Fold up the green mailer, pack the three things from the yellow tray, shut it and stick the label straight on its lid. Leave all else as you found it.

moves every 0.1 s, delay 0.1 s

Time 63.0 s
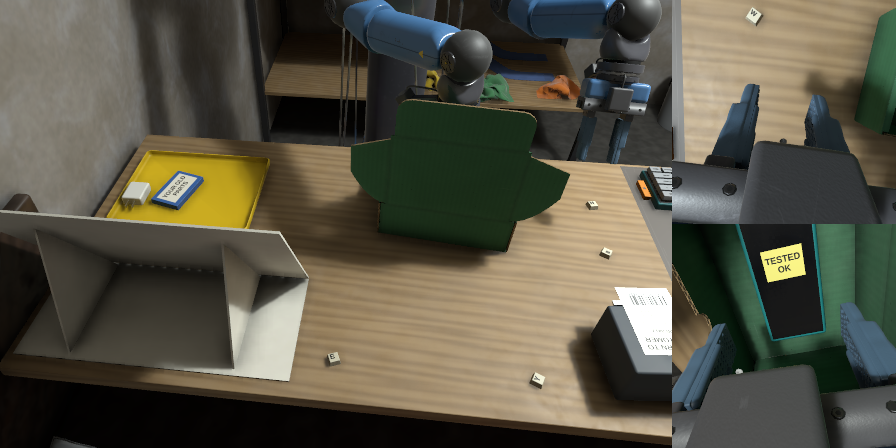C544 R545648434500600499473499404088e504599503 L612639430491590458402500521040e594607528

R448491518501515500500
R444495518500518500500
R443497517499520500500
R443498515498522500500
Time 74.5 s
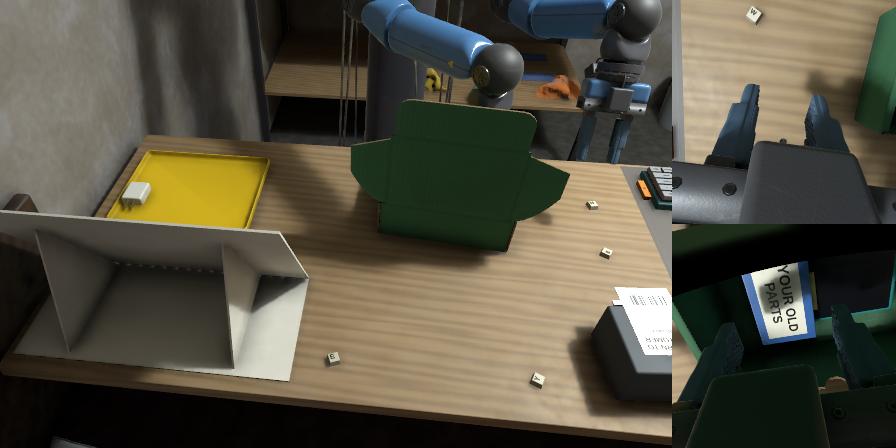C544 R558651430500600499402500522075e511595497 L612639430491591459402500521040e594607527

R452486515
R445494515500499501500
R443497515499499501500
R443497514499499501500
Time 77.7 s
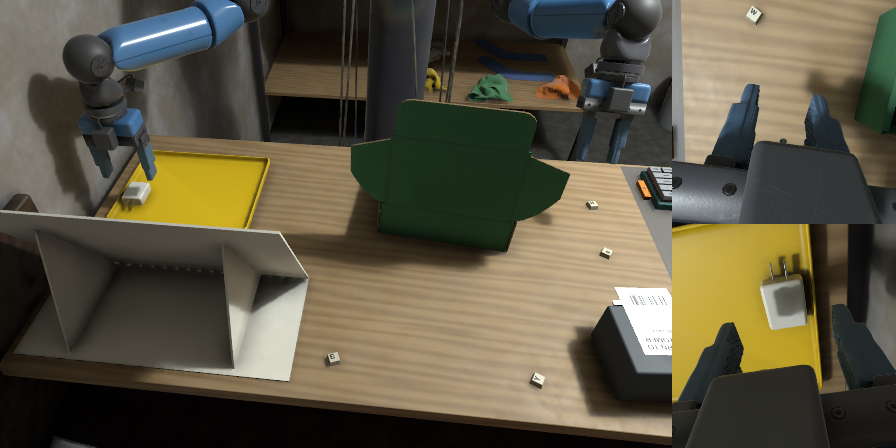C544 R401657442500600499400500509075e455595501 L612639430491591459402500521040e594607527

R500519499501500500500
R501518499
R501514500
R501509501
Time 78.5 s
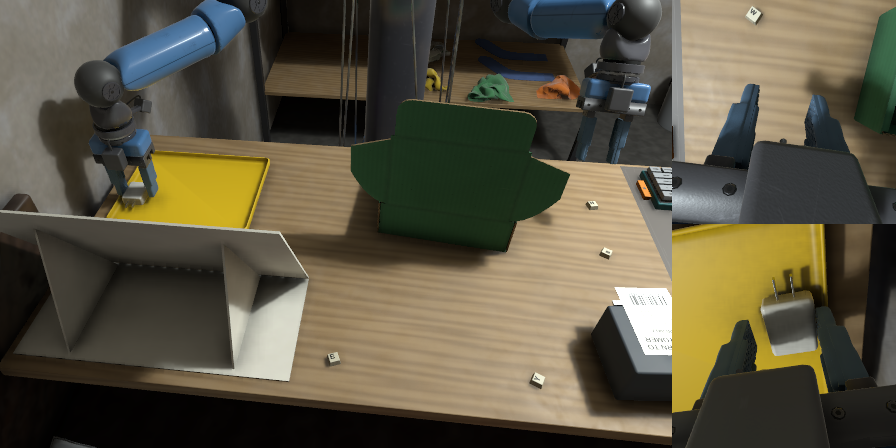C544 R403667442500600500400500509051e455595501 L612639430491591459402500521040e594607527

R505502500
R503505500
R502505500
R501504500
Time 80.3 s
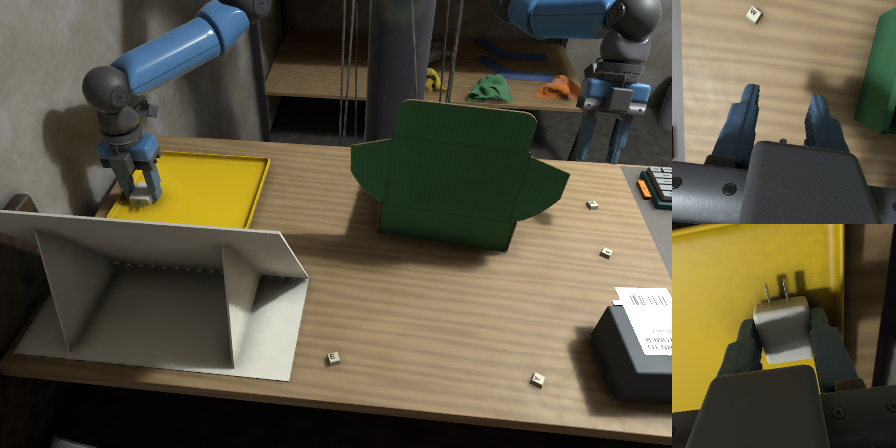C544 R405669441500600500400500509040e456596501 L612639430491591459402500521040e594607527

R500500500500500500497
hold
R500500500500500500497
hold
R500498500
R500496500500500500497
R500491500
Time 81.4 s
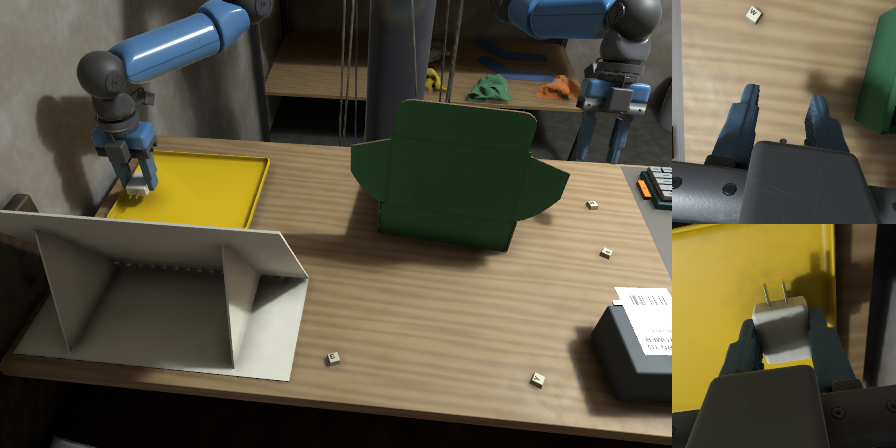C544 R405660441500600500400500509039e457596502 L612639430491591459402500521040e594607527

hold
hold
hold
hold
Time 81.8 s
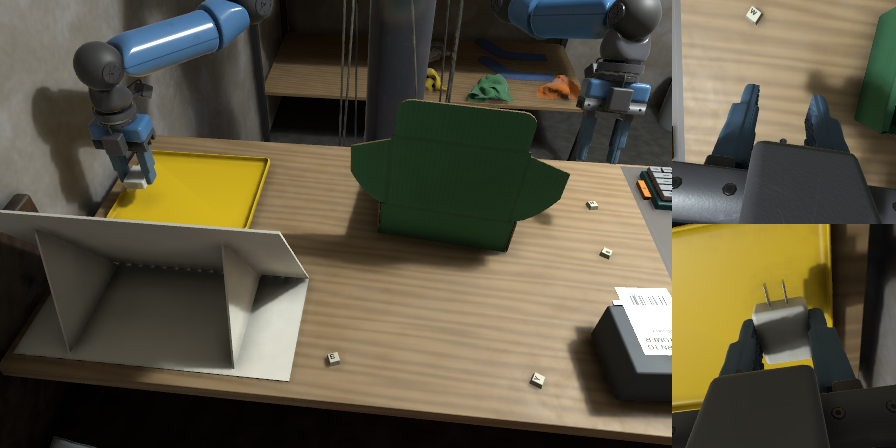C544 R405659441500600501400500509039e457596502 L612639430491591459402500521040e594607527

R505490500
R513481499
R528478501500501500500
R542480504
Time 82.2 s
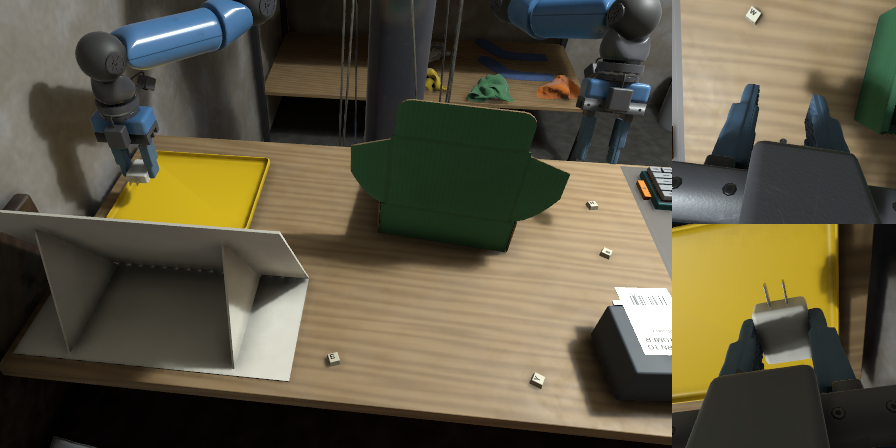C544 R411652441500600500400500510039e461598504 L612639430491591459402500521040e594607527

R553486506500501499500
R558493508500501499500
R559497508500501500500
R559498506500502500500
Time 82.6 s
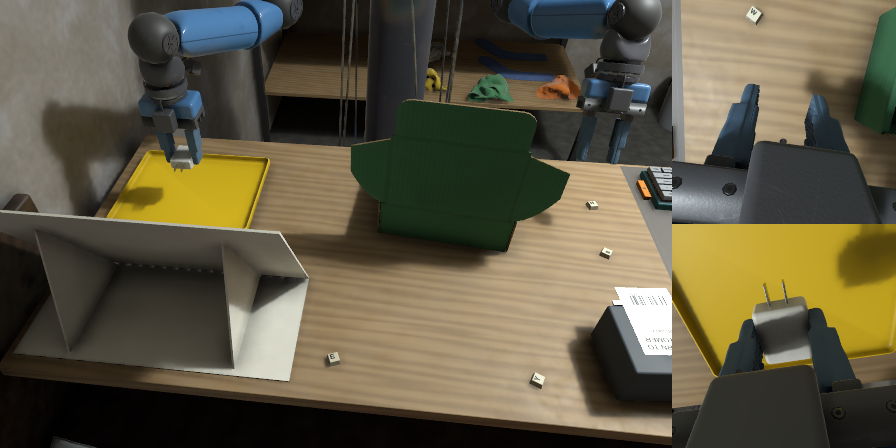C544 R435648444499600500401499511039e473604513 L612639430491591459402500521040e594607527

R560498505500502499500
R560498504500502499500
R560499502500502499500
R560500501500502499500
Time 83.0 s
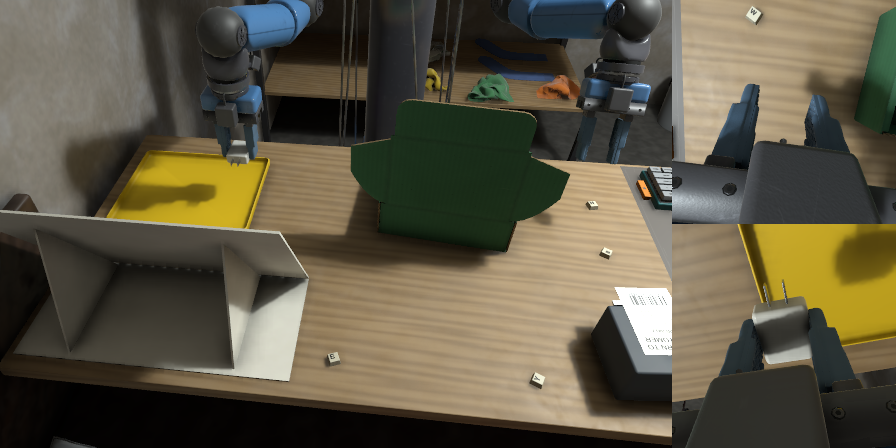C544 R461647446499600500401499514039e482606522 L612639430491591459402500521040e594607527

R560500499500502499500
R560500496500502499500
R560500494500502499500
R560500492500502499500
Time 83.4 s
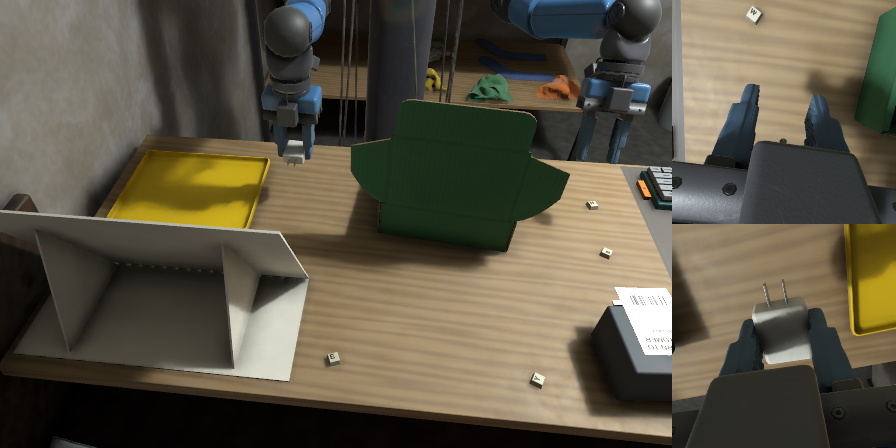C544 R487647445500600500401500517039e485606523 L612639430491591459402500521040e594607527

R559500490
R558500489500502499500
R557500488
R556500487500501500500
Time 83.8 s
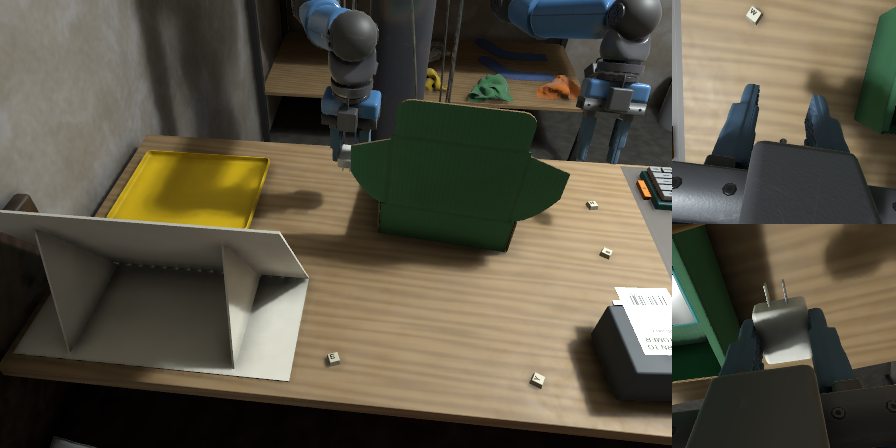C544 R512647441500600500402500520039e491605516 L612639430491591459402500521040e594607527

R555500486500501500500
R552502485500501499500
R542512487500501499500
R530523490
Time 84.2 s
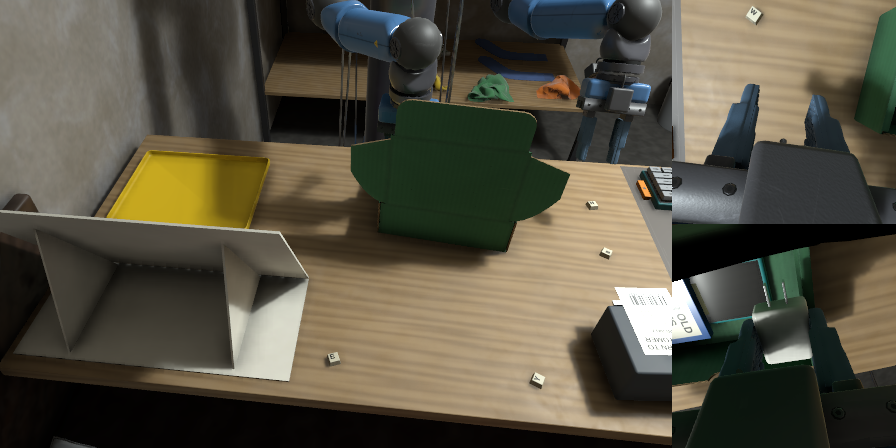C544 R534649435499600500402499521039e499602506 L612639430491591459402500521040e594607527

R516531494
R505534496
R500529499
R500520499
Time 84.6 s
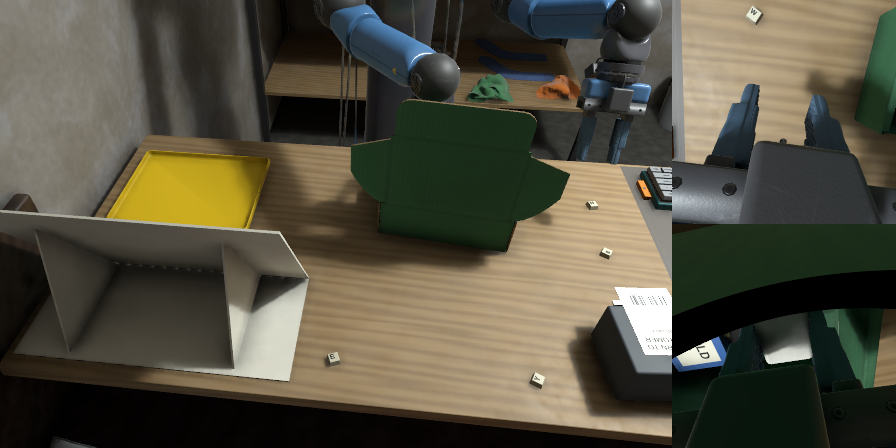C544 R538663433500600500402500521039e501600504 L612639430491591459402500521040e594607527

R500512500
R500506500
R500503500
hold
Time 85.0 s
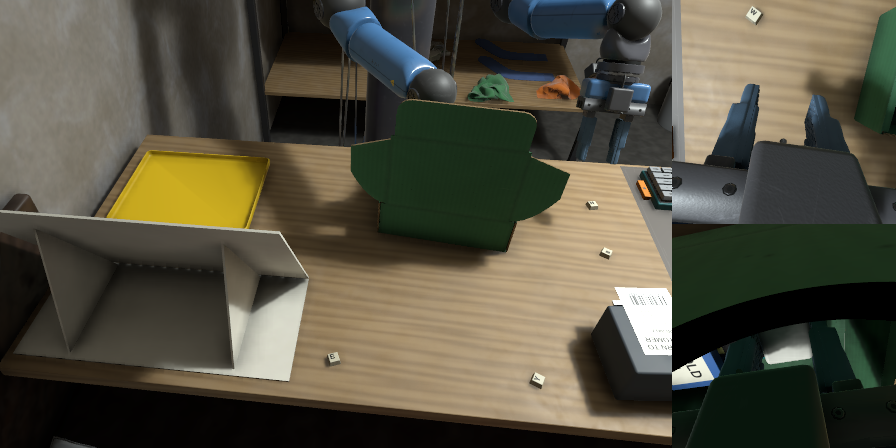C544 R538666433500600500402500521039e501600504 L612639430491591459402500521040e594607527

hold
R500500500500500500516 L500499500500500500496
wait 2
L500500500
hold
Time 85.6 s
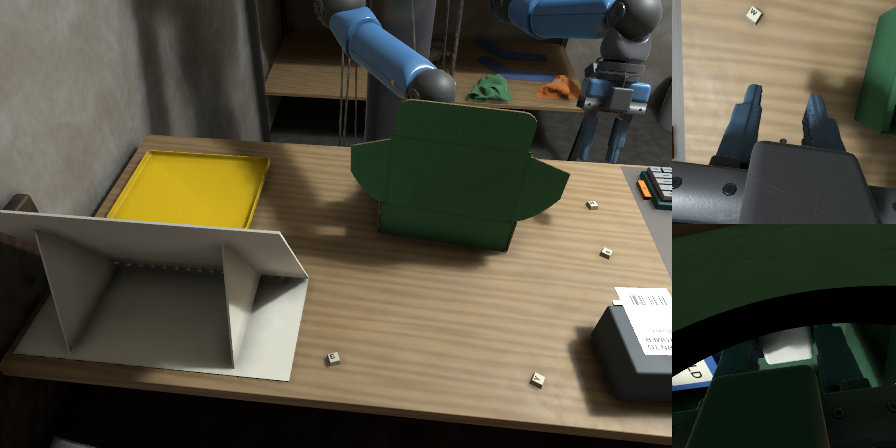C544 R538666433500600500402500521055e501600504 L612639430491591459402500521036e594607527

hold
R500495501 L497493499499494506500
R500486501 L493482498498485516500
R500475502 L487468498496480522500
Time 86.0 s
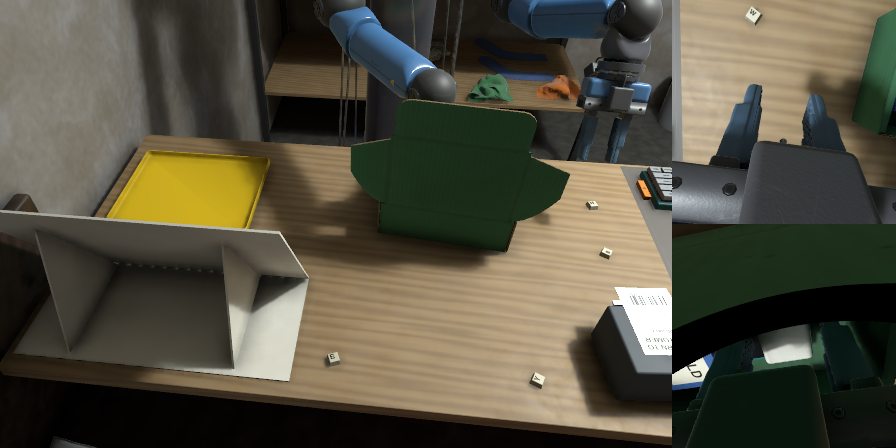C544 R538666433500600500402500521055e501600504 L612638430489590458402497518036e594607527

R501464503500499500500 L481454496494481524500
R501460504498494498500 L477450496495484524500
R500462503495486496500 L476453495497486525500
R500468501493479495500 L476462495501487526500
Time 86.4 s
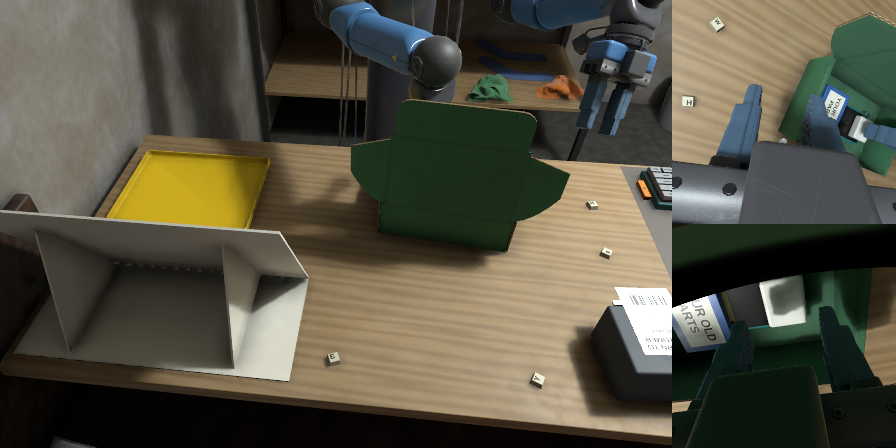C544 R538649435502600498401503515055e500602507 L603618428471578445409459490036e594607526

R500475500492473494500 L478473495506489527500
R500481500491470493500 L480483495510491527500
R500482500490470492500 L481490495514491528500
R500481500490470492500 L481493495518492528500
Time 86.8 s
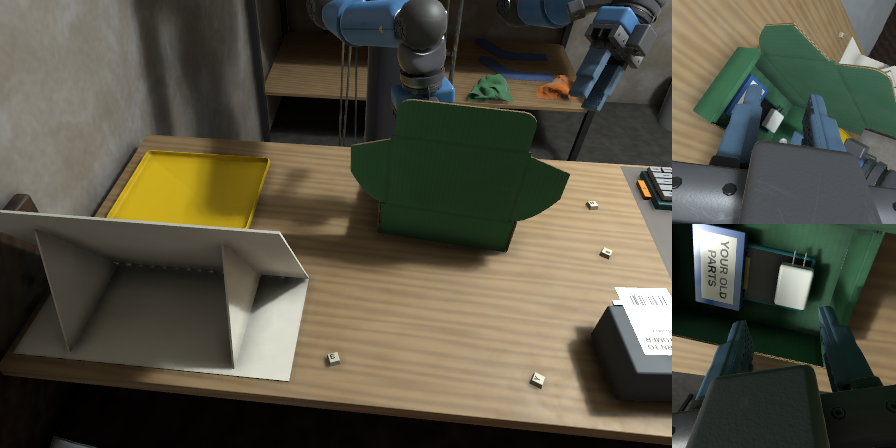C544 R538639435515598488404512473055e496604512 L593607426450568446436429470036e597607520

R500481500490470492500 L481495496520493527500
R500481499490469493500 L481496496522494526500
R500482500490469493500 L481497496525496526500
R500482500491470492500 L480497495528498526500
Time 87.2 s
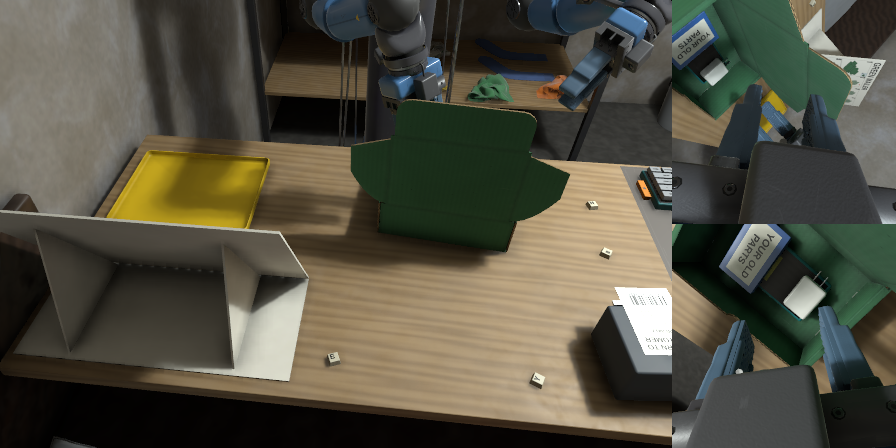C544 R538630435533593485429514431055e493604514 L585605424428557460472424441036e600605512

R500482500491470492500 L478497495530499524500
R500481499490470493500 L475498495532501523500
R500481500490470493500 L473499495535504522500
R500483500491473493500 L477499495533504519500
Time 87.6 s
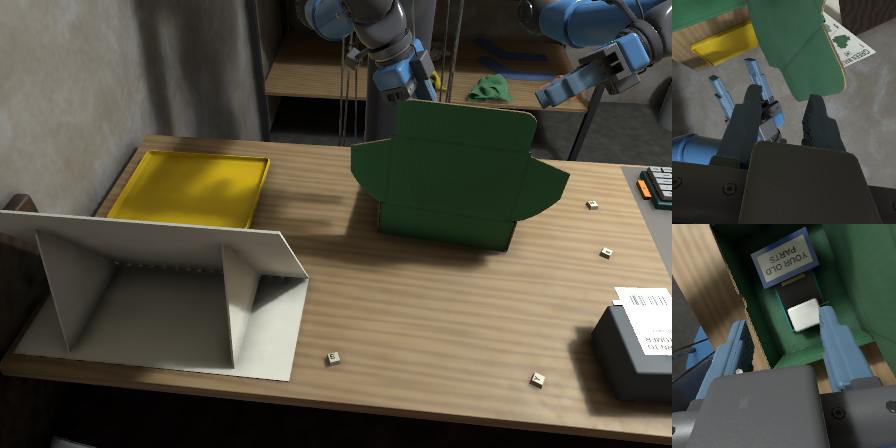C544 R538622435549586491468508406055e491604510 L575604421410540484495454412036e603602501

R500487500493479494500 L485499497527503514500
R500492500496487497500 L491499499522502510500
R500496501498494499500 L493499499520502509500
L495499499515502507500
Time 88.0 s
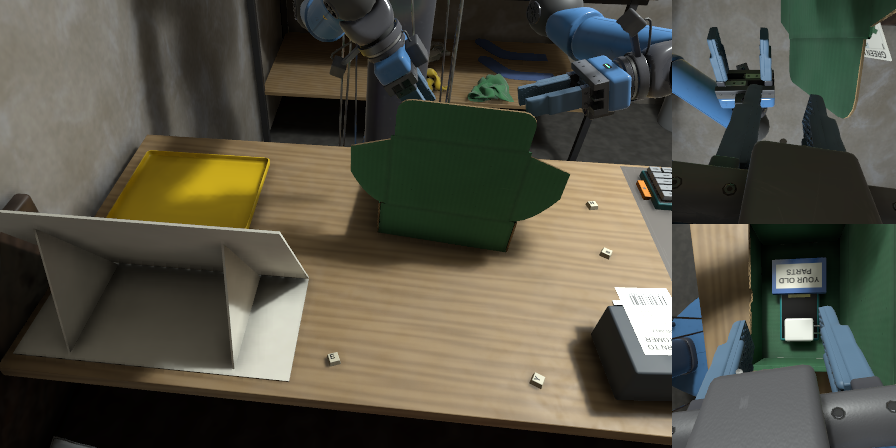C544 R538617434557582498495501400055e491603507 L568604420403523502496492400036e603599494

L498500500507501504500
hold
hold
L500499500
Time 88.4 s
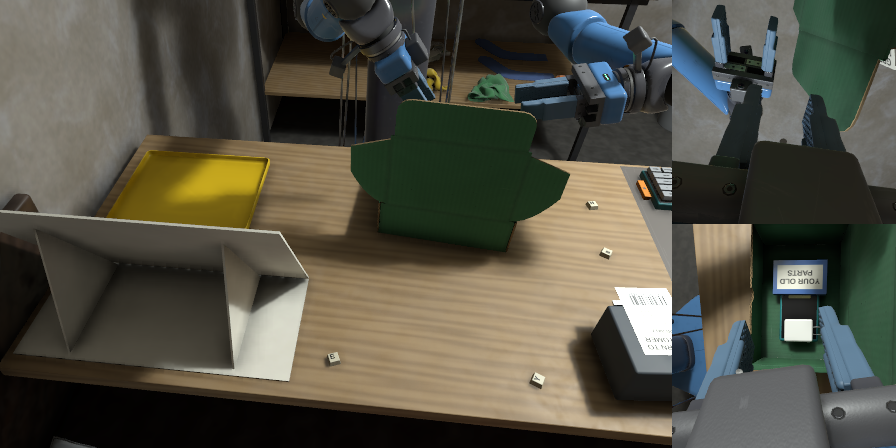C544 R538617435557582498496500400055e491603507 L568604420402517505495502400036e603599493

hold
hold
L500499500
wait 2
R500499500
hold
B499500500
B490500500
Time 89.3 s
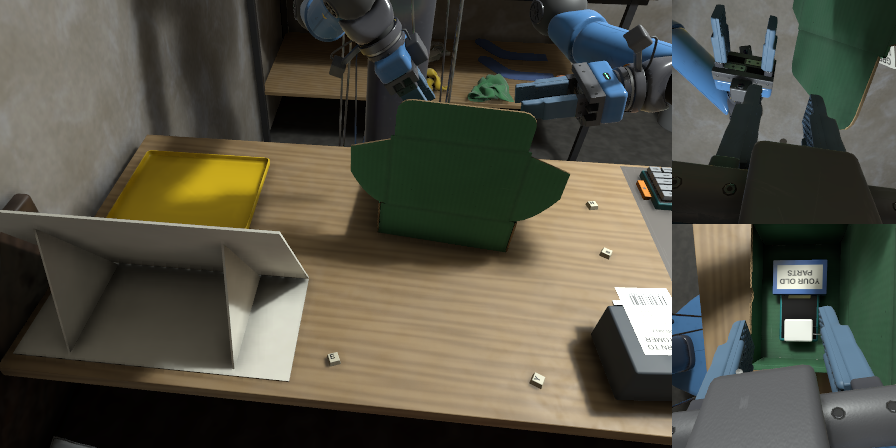C544 R538617435557582498496501400055e491603507 L568604419402517505495501400036e603599493

B476500500
B464500500
B463500500
B473500500
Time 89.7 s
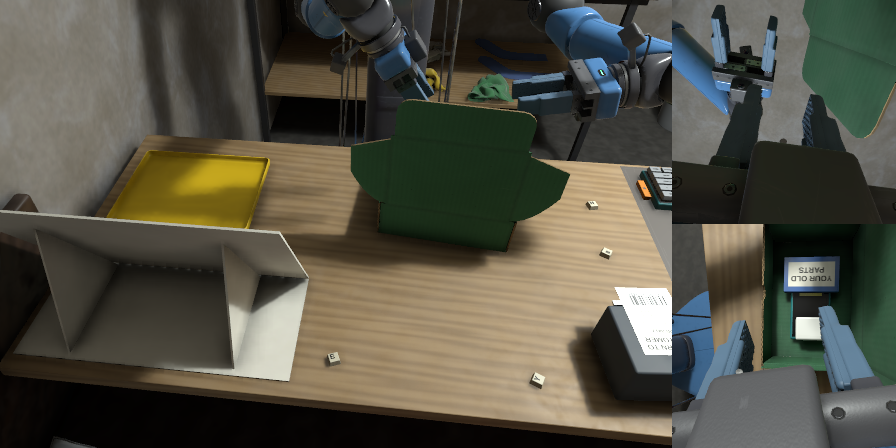C544 R539618442557582499496501400055e491603516 L568605426402517505495502400036e604599502

B489502499
B501508495
B504520488
B503532481
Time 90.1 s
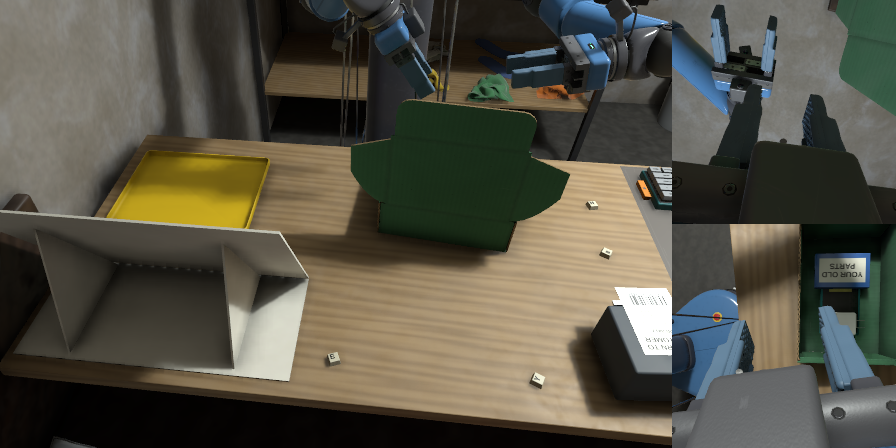C544 R539617452557582497495500400055e494603524 L568603436402518506494501400036e607599508

B501542476
B500548472
B499551470
B500549470
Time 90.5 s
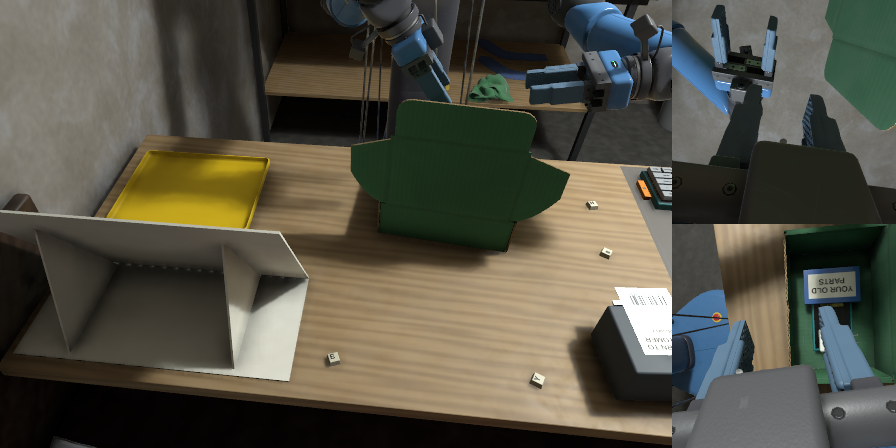C544 R550617449557582493487500401055e511603526 L578603432402517514486501401036e622599501

L498502496 B501545473
B502537477
B501527483
B500515490
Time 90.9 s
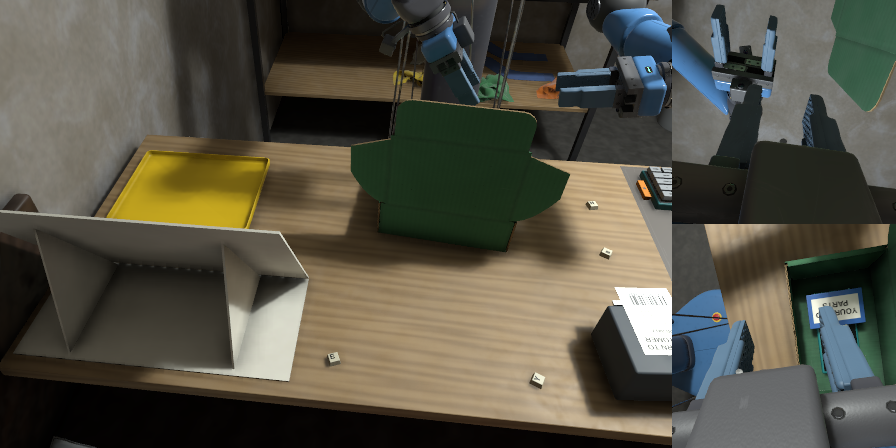C544 R559617447556582489480501402055e523603526 L586604427404517520480501402036e632599495

hold
hold
hold
hold
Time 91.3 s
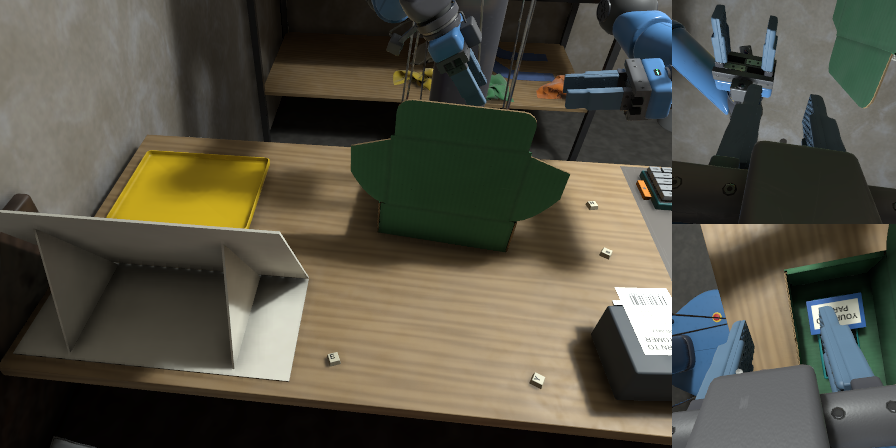C544 R560617448556582488478500402055e526603527 L586603428404517522478501403036e634599494

hold
hold
hold
hold
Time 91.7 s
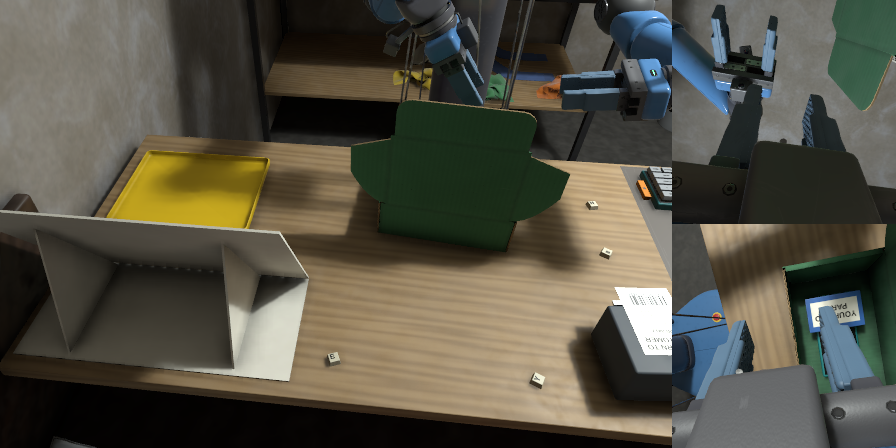C544 R560617447556582488478501402055e526603527 L587604427404517522478501403036e635599493

hold
hold
R487500502497500501500 L495500487
R473500503495500501500 L490500473
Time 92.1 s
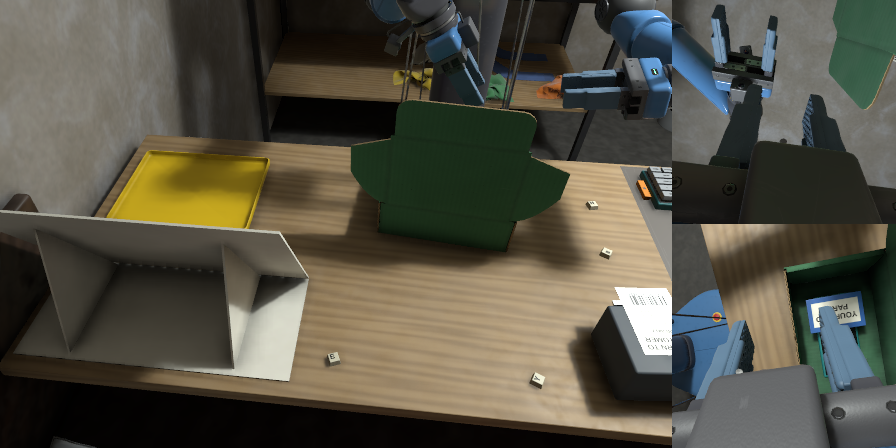C544 R560617447556582488478501402055e526603527 L586603427404517522478501403036e635599493

R457500499495502501500 L486500463
R445500493495505502500 L483501459
R441500485496505502500 L484500463
R443500478498504502500 L488500471
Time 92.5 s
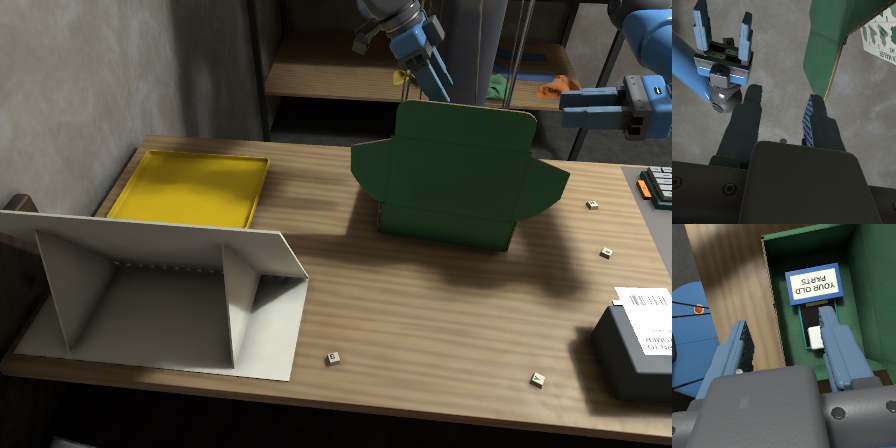C544 R539617446553582479474492404055e520603528 L580604410404517523477501403036e633588475

R447500473 L493500484
R450500469501501501500 L498500495
R454499466503500500500
R458499465505498499500 L501500501500499500500
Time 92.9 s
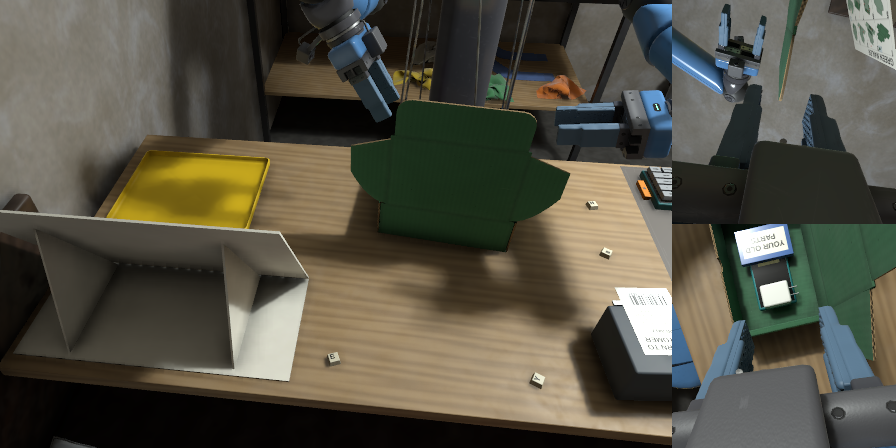C544 R516617433552582478472492404055e510596514 L577604404404517522478501403036e632584471

R466499470506495498500
R476499478506494497500
R488499489
R497499497 L501499500
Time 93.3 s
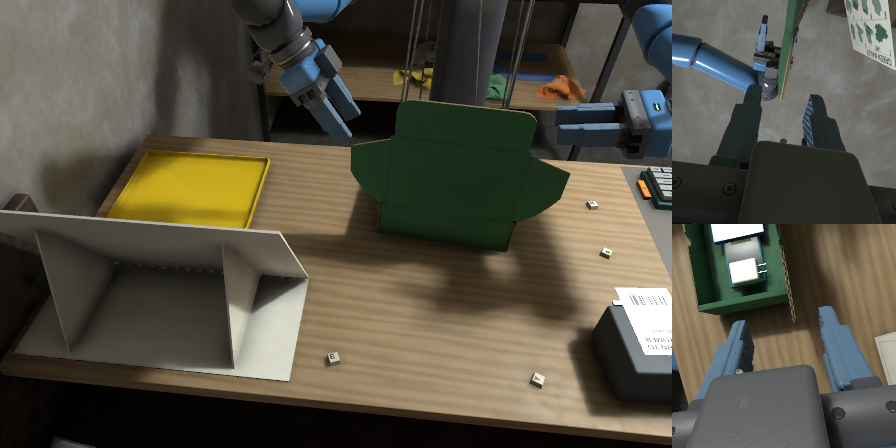C544 R504617422556582488478500403055e502586501 L577604404404517522478501402036e632585471

hold
hold
hold
hold
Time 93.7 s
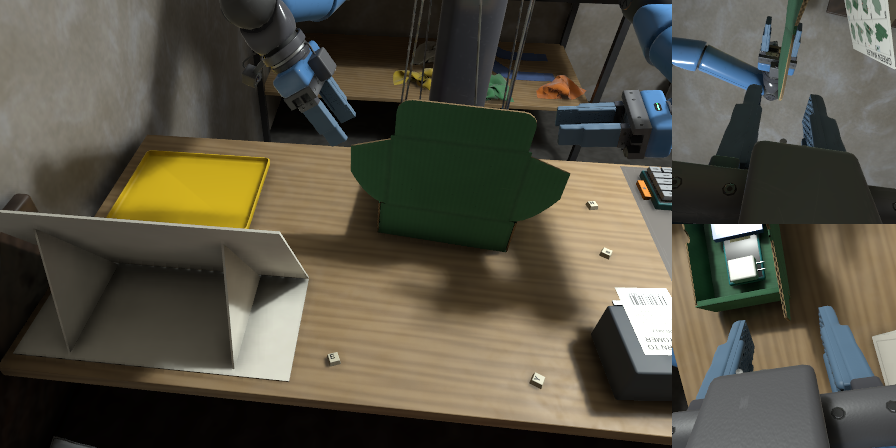C544 R503617421556582488478501402055e501585500 L578604404404517522478501402036e632584471

R499501498
L499501500
hold
hold
